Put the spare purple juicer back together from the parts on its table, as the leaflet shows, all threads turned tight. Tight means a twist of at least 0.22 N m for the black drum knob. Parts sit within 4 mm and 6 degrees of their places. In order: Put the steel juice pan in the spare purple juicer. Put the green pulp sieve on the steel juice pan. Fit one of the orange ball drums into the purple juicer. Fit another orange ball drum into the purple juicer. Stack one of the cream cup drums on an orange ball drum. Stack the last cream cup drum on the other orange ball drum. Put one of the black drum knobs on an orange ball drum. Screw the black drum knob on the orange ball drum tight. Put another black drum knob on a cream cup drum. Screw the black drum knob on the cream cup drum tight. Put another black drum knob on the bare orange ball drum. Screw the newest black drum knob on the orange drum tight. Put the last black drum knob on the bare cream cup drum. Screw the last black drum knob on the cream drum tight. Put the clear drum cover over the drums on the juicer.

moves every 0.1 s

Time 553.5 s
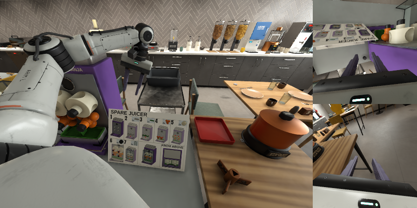C536 R627639233582553521496543410057e552606146 L465571373466594498406466502052e425518333 E540536

L492529519503472507500
L493537525509473504500
L492543530514475501500
L491546533517476498500
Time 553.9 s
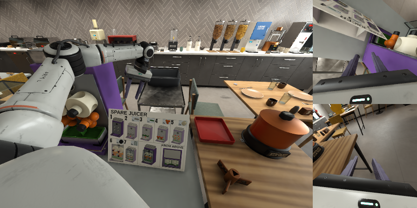C536 R627639233582553521496543410057e552606146 L462587385463593496416465460052e432521336 E540536

L491548534519477495500
L491548533519480494500
L492544529518483492500
L494537524517487491500
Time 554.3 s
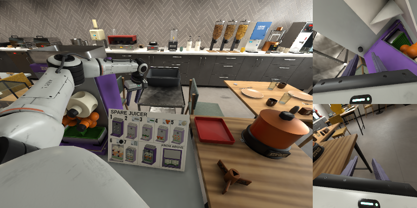C536 R627639233582553521496543410057e552606146 L458607398471595511430487430052e428529337 E540536

L496528518513491492500
L498518511508494494500
L500508505504497497500
hold
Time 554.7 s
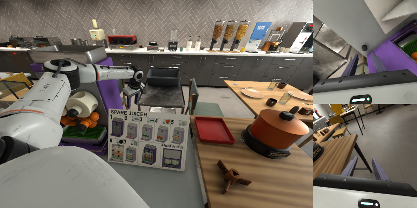C536 R627639233582553521496543410057e552606146 L457614402477595519436500423052e423533336 E540536

L501500500
hold
L499505501
L496516503
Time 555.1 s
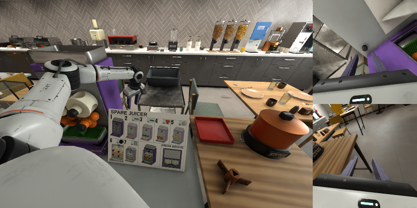C536 R627639233582553521496543410057e552606146 L457615403477595519435500424052e423533336 E540536

L493527506501500500500
L492533508e507508503
L491536508501501501500
L491536508
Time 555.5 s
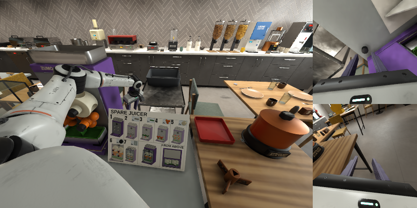C536 R627639233582553521496543410057e552606146 L453630406476595520435500424052e426537337 E540536

L491536508
L491536508501500500500
L491534507
L492530507
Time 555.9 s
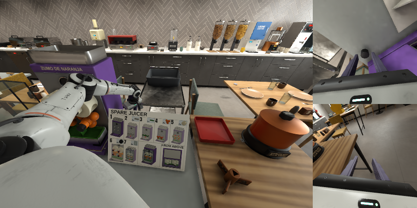C536 R627639233582553521496543410057e552606146 L449646409475595521435500424052e431545338 E540536

L494526506
L495520505
L496513503
hold
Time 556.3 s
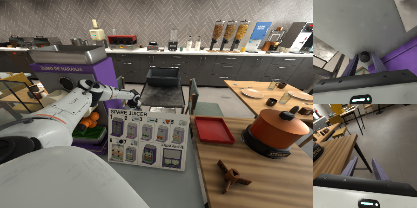C536 R627639233582553521496543410057e552606146 L447654411476595521435500424052e435551338 E540536

hold
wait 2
L500500500500500500480
hold
hold
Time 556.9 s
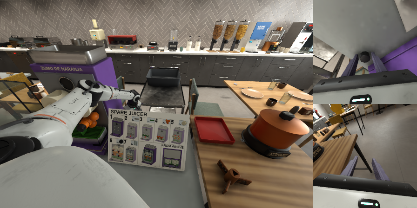C536 R627639233582553521496543410057e552606146 L447653411476595521435500424052e435552338 E540536

hold
hold
hold
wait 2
L504486497500500500490
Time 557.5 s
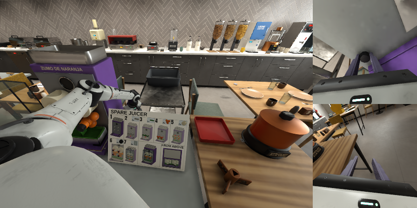C536 R627639233582553521496543410057e552606146 L447653411476595521435500424039e435552338 E540536

L507472494e488479500
L509463492e486475499
L510461491e486478498
L510461490e487480498
